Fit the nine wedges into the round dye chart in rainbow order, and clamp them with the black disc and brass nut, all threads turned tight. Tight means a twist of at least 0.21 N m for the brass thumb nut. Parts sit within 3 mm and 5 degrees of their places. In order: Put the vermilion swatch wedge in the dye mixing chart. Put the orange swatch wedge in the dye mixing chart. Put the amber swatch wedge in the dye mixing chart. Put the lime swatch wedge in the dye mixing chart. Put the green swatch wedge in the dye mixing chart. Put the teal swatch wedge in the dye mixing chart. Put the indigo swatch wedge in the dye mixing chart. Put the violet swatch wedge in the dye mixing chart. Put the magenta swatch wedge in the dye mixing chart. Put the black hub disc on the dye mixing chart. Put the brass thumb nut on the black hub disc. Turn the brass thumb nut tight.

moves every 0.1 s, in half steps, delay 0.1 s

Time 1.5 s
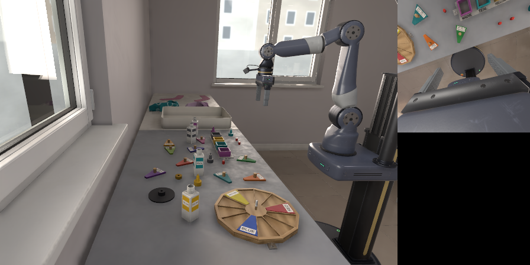C519 R580560539501600500495500600110e660480531

hold
B504501501
B515503502
R498500500 B529506504
B542509506
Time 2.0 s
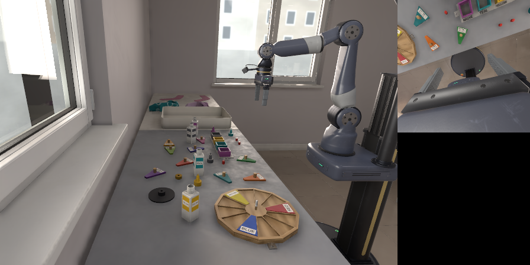C519 R576559538500600500494500600110e658480530

B551511507
B556511508
B556511508
B553511508
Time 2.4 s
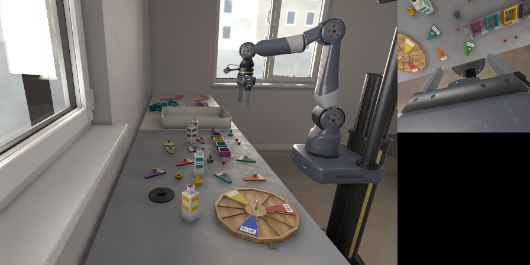C519 R552560529501600500492500600110e637480524

B547510507
B536507505
B523505503
hold
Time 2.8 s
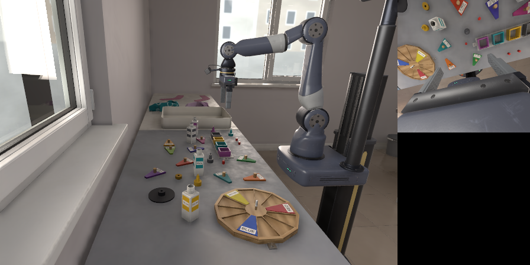C519 R533560521501600500490500599110e616480517

hold
hold
hold
hold
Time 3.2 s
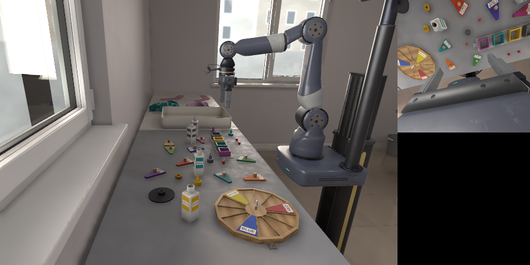C519 R533559521501600500490500599110e614480516

hold
hold
E499502
E492514
E483532
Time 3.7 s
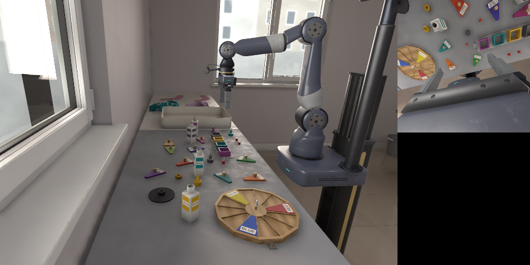C519 R533560521501600500490500599110e614480516

E477542
E481535
hold
hold
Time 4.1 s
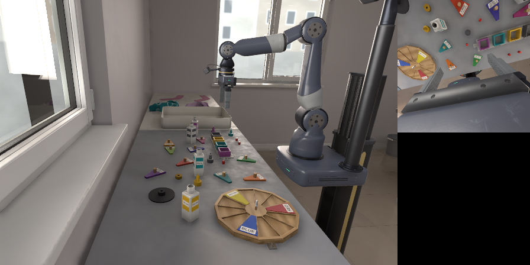C519 R533560521501600500490500599110e614480516

hold
hold
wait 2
R480500503500500500460
R454500505500500500460
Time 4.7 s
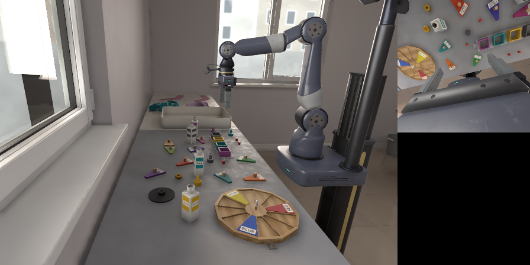C519 R533560521501600500490500599110e614480516

R424500508500504500460
R404502509500506500460
R394512511500506500460
R396528511500506502460
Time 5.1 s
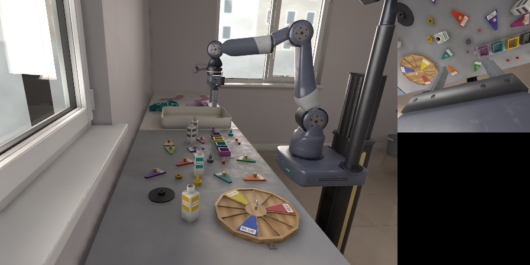C519 R517560522501600500492500600079e599484517

R416560510500508502467
R436592506500508502500
R458606505500508502500
R472614503500508502500
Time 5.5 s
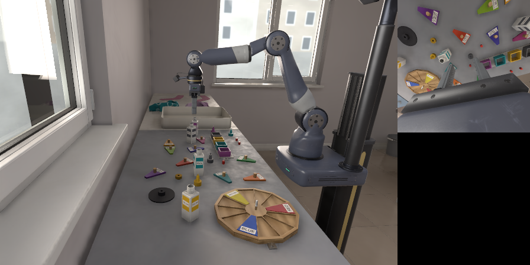C519 R498572524501600500498500600043e580494519

R484614502500508502500
R490616502500508502500
R494612502500506502500
R496602502500504502500
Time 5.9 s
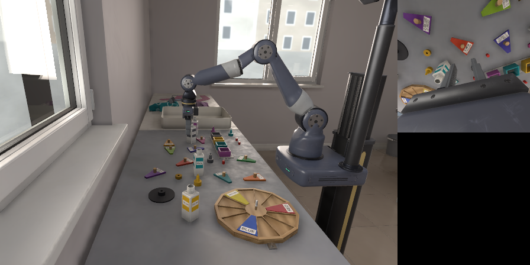C519 R493598524501600500504500600037e569502520

R498588500500504502500
R502568500
R502544500
R502522502
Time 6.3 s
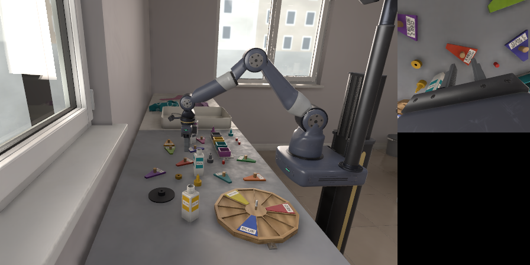C519 R492618524500600500507500600037e561510520

R502508500
R502502500
hold
hold
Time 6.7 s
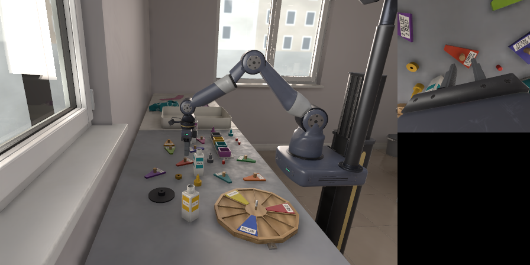C519 R492622524500600500506500600037e560512520

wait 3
R504498502
hold
hold
R502498500
hold
R500508498
R494526498
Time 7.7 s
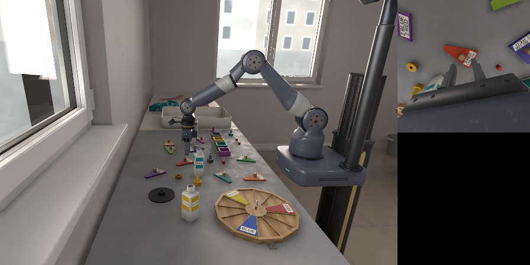C519 R492621525500600500506500600037e560511520

R492538498
R496540498
R500530498
R502520500
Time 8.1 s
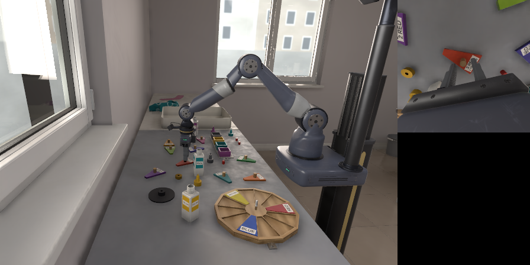C519 R491629524500600500506500600037e556516520

R500510500
hold
hold
R504498502500500500463
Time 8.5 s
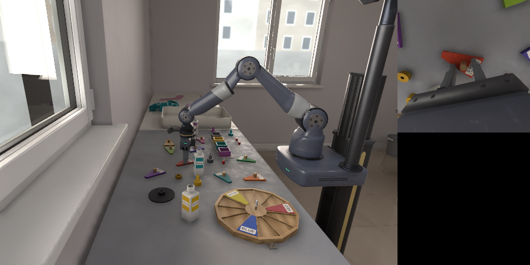C519 R491632524500600500506500600037e555518520

hold
hold
hold
hold
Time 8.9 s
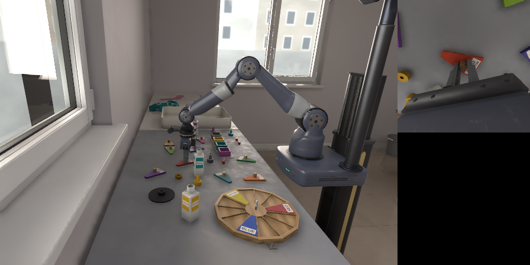C519 R491632524500600500506500600015e555518520

hold
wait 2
R502474500
R502446500
R512416498
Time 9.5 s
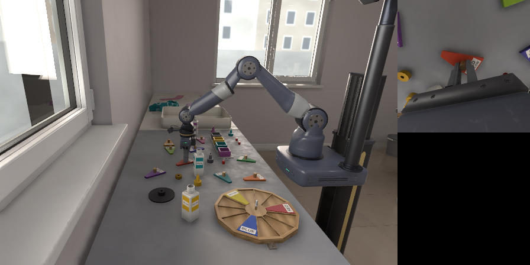C519 R491630524500600500506500600014e556517520

R526400497500502498500
R552396494
R580410490500504498500
R603430483502504498500
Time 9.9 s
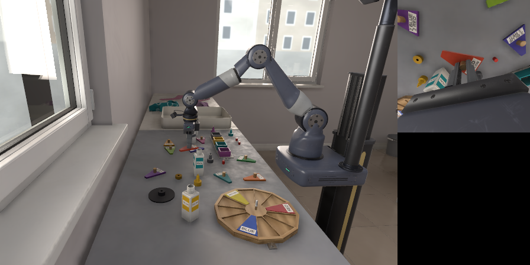C519 R497610523500600500507500600014e567504519

R615454473502504498500
R617476465500504498500
R621488458500504498500
R616496447502504496500
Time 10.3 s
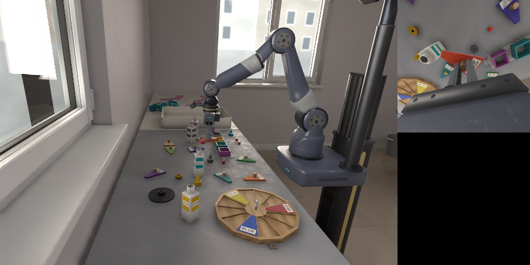C519 R521599518501600501511499599014e588489516

R610500439502504496500
R604500429500504498500
R598500419498504498500
R589500409500504498500
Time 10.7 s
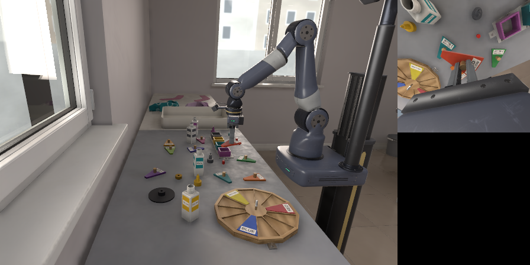C519 R545598505502600503514497599014e605482512

R581500398500504496500
R569500392498504496500
R559502388498504498500
R551506381500504498500
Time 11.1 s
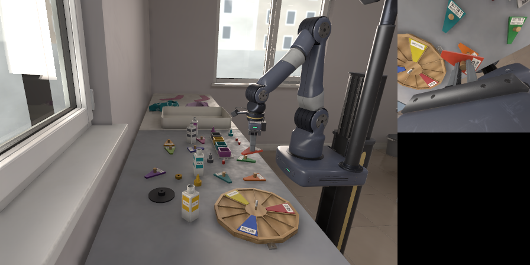C519 R563598483503600504516496599014e615480508

R542510377500504498500
R532522377498504496500
R523538381498504496500
R515562400498504498500
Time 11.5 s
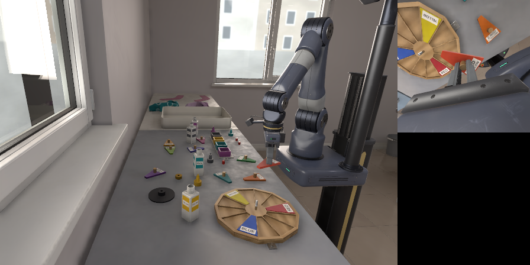C519 R573601457505600505519495598014e612482497

R510582420
R503584456
R498572484
R500552498
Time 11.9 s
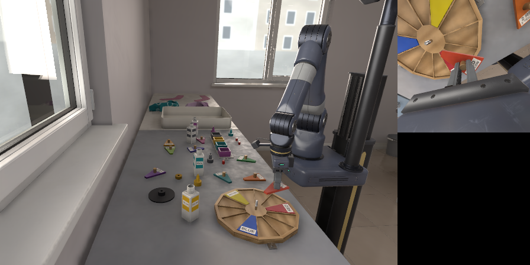C519 R575616441506600505521494598014e603490479

R500530500
R500512500
R500506502
hold
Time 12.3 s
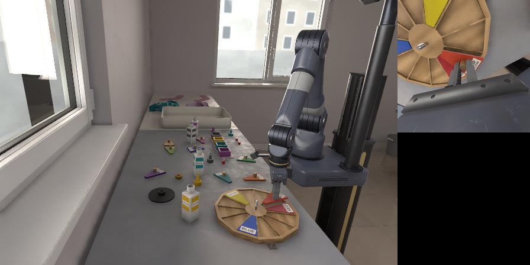C519 R575624440506600504521495598014e599494475

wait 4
R500500502
hold
hold
hold
R500500504
R500504506
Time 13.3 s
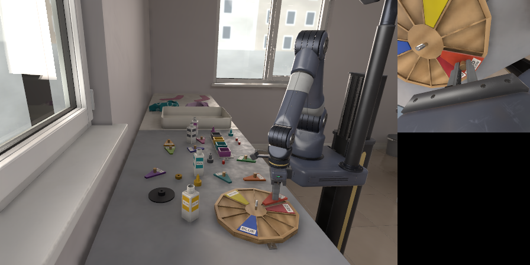C519 R575625440506600504521495598014e599495474

R500508506
R500510506500498502500
R502510504
R500508502
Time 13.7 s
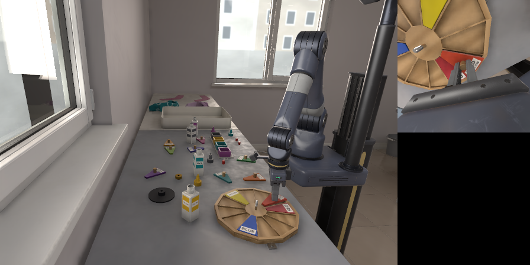C519 R575627441505600504520495598014e598495474

R496504500498500502500
R496504500496500506500
R500506502494500508500
R502506502494500508500
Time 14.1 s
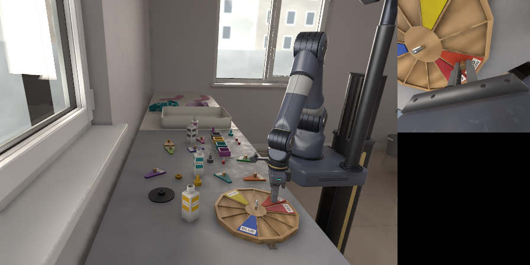C519 R574628441503600503520497598014e597496473

R502504502
hold
hold
R500498502
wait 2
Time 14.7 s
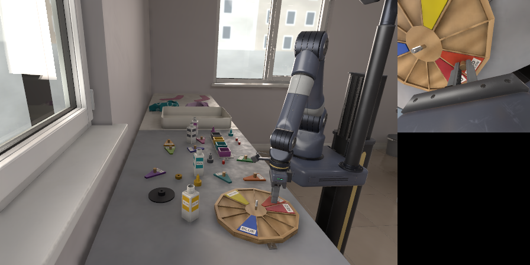C519 R574629441500600500520500598014e598495473

hold
R500500502500500500511
hold
hold
hold
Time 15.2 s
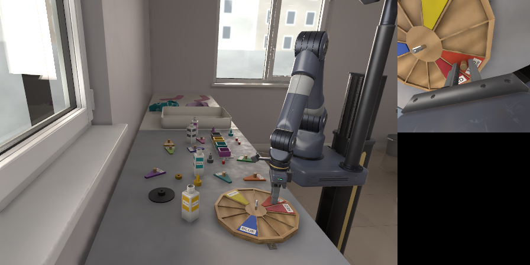C519 R574629441500600500520500598025e598495473

R502496502500500500512
R502478502
R500456508498502500500
R497446544498518500500
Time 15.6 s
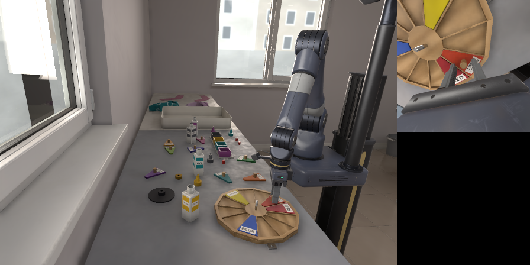C519 R574626441500600500520500598037e599494474

R491452586500536500500
R487472614500550500500
R484490626500558500500
R486498634502562498500
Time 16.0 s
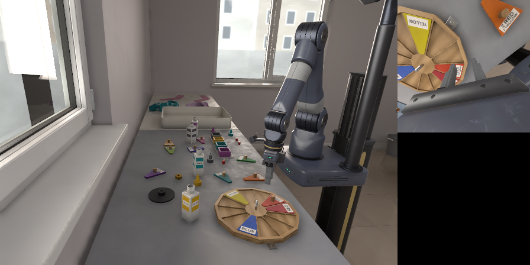C519 R572617461500600499548501587037e603487489

R486500628502558498500
R489508606502542500500
R492516580502524502500
R495520544502510500500
